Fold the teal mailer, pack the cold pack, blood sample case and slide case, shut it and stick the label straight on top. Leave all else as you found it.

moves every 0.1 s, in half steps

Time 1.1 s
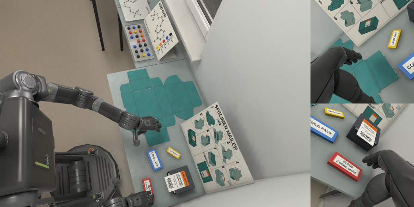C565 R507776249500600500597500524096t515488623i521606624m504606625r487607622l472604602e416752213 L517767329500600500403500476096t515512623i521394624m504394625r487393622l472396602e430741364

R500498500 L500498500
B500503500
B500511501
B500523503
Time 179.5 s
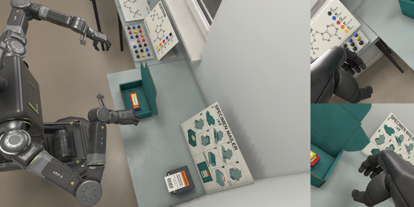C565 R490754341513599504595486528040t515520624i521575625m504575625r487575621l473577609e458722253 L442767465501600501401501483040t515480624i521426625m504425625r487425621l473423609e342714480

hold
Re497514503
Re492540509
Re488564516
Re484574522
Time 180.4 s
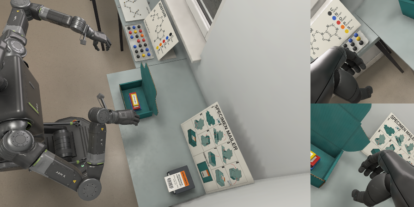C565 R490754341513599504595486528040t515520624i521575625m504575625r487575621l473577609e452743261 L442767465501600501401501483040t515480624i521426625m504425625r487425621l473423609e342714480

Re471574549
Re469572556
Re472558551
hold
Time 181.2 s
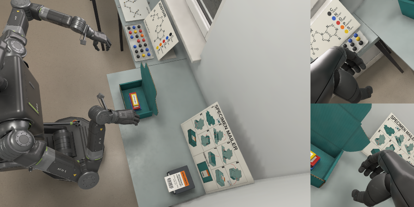C565 R491752342514599504595486528040t515520624i521575625m504575625r487575621l473577609e447757273 L443767463501600501401501486040t515480624i521426625m504425625r487425621l473423609e343715480

R529404576502488493500 L559508422500542500500
R529406576502488493500 L559508425500544500500
R529406576502488493500 L558506423500544500500
R530410574503488495500 L555504420500542500500
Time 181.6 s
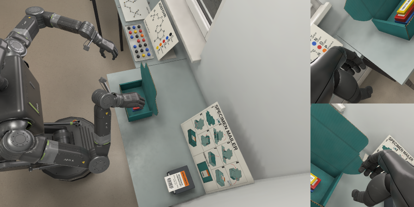C565 R496736356517598506592482535040t515520624i521575625m504575625r487575621l473577609e459746290 L453769451501600500401500511040t515480624i521426625m504425625r487425621l473423609e357727478

R543428579503496497500 L557504419500542500500
R556454586502504499500e528432571 L555506423500542500500
R567472593501510502500e527416559 L555506423500542500500
R570478593500512503500e526402549 L556506422500542500500
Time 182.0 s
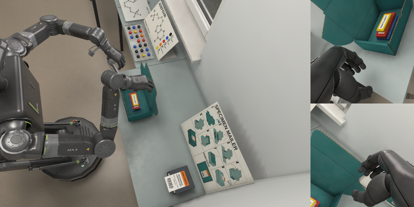C565 R507724375517598506592482536040t515520624i521575625m504575625r487575621l473577609e465731304 L466770434500600500410500543040t515480624i521426625m504425625r487425621l473423609e374734473

R561488579501510502500e518416545 L555504423500542500500
R548502564500508500500e505448546 L553508424500540500500
R527522540502506499500 L541522435500526500500
R508536522 L529536448
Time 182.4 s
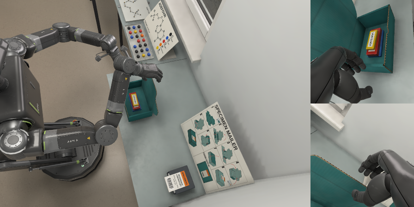C565 R517723388516599504594483531040t515520624i521575625m504575625r487575621l473577609e467719313 L476772421499600500422500563040t515480624i521426625m504425625r487425621l473423609e389738465

R499548511 L513536470
R497544508 L504522486
R498530504 L497514497
L497512500
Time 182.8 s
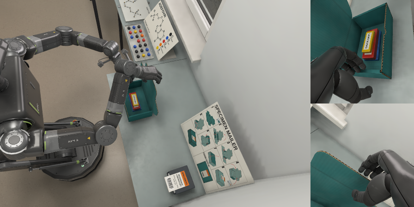C565 R517732391517598505594483530040t515520624i521575625m504575625r487575621l473577609e465724313 L479779416500600500424500564040t515480624i521426625m504426625r487425621l473423609e391741463

L497508500
L497508500500500500500
hold
hold
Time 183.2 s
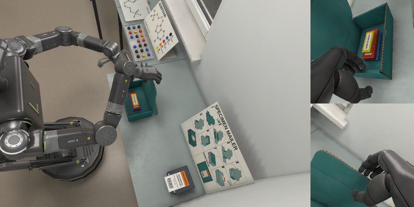C565 R517732391517598505594482530040t515520624i521575625m504575625r487575621l473577609e465724313 L479779416501600499424501565039t515480624i521426625m504426624r487425621l473423609e391741463

Lm500499502
Rt500505500i500495500m500495500r500495500l500496500
Lm500498502
Rt500505500i500495500m500495500r500495500l500496500
Rt500504500i500495500m500495500r500495500l500496500
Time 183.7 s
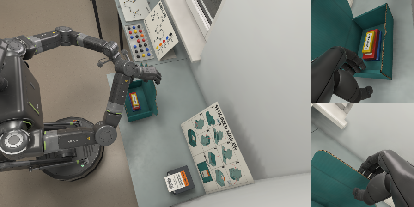C565 R517732391517598505594482530030t515524624i521570625m504570625r487570621l473573609e465724313 L479779416501600499424501565039t515480624i521426625m504427625r487425621l473423609e391741463

Rt500504500i500495500m500496500r500496500l500496500
Rt500504500i500495500m500495500r500495500l500495500 Lm500497502
Rt500504500i500495500m500495500r500495500l500495500
Rt500505500i500495500m500495500r500496500l500495500
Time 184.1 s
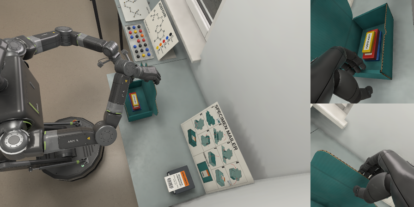C565 R517732391517598505594482530020t515529625i521564625m504564625r487564621l473568609e465724313 L479779416501600499424501565039t515480624i521426625m504427625r487425621l473423609e391741463

Rt500504500i500495500m500495500r500495500l500495500
Rt500505500i500495500m500495500r500495500l500495500 Lm500496502
R499498498t500505500i500495500m500495500r500495500l500495500
Rt500505500i500494500m500495500r500495500l500495500
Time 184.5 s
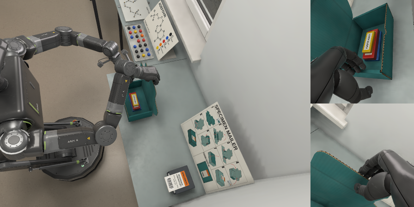C565 R517732391517598505594482530008t515535625i521558626m504558625r487558621l473561609e465724313 L479779416501600499424501565039t515480624i521426625m504426625r487425621l473423609e391741463

Rt500505500i500494500m500495500r500495500l500495500
Rt500505500i500494500m500495500r500495500l500495500
R497498497503500492500m500496500r500496500l500495500 Lm499496502
R490500495507500478500t501511496i499494497m500498499r500494500l500493500
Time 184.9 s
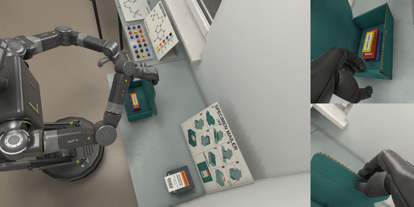C565 R517732391518598505594481530000t515537625i521553626m504553626r487553622l473555610e465725313 L479779416501600499424501565039t515480624i521426625m504426625r487425621l473423609e391741463

R486504493511500464500t502523490i499489495m501496497r501497499 Lm499496503
R485504492513500460500t504531484i498486493m501494496r501495498l501497499 Lm499495503
R482506489514500458500r501495498l502495498
R477510488514500458500m500495497r501495498
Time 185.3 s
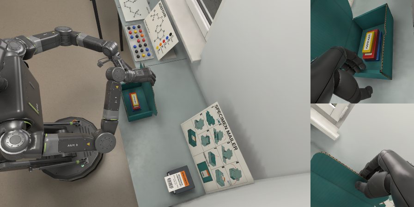C565 R515732391542590513585456528000t515539624i517551625m504552625r487552622l472555610e464733306 L479779416501600499424502565039t515480624i521426625m504426626r487425621l473423609e391741463

R470512487514502458500t504529486l502495498e485544455
R468516485514502458500
R470520487514502458500m500496498
R475524487516502460500 Lm500495501
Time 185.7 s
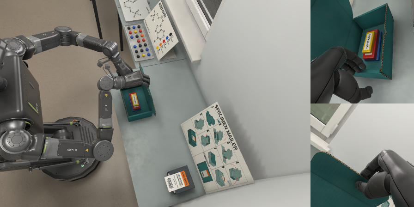C565 R510733389562576520572435525000t515539624i517551625m504552624r488552622l472555610e461741298 L479779416502600499424502565040t515480624i521426625m504426626r487425621l473423609e391741463

R482528489516502460500
R486530491516502460500
R491532492516502460500t504528487i503485493e476538481
R493536492516502460500e477532486
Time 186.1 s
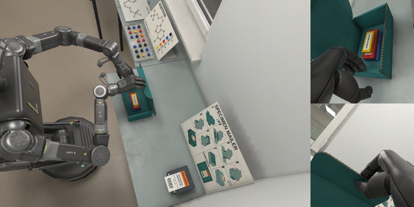C565 R506736388582551527548414517000t515539624i517552625m504552625r488552622l472555610e456749292 L479779416502600499424502564040t515480624i521426625m504425625r487425621l473423609e391741462

R498538494516502460500e478530490 Lm500497501
R499538496516502460500e479528497
R499538496516502460500t503527487i501486494
R499536496514500461500 Lm500497502
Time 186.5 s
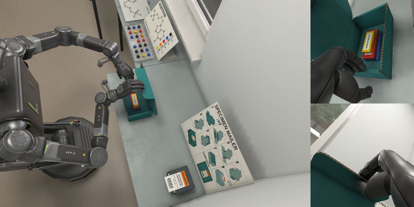C565 R505741387593524529522403508000t515539624i521551625m504552625r488552622l473553610e453754291 L479779416501600499424501564040t515480624i521426625m504425625r487425621l473423609e391741462

R499532496510500472500t501514495i499493497m500498499r500497499l500499500
R499524498t499500500i496499500m500500501r500501500l499501500
R500518497503500497500t499499500i496501500m500501500l499502500
R500518494t499499500i499501500m500501500r500502500l500502500
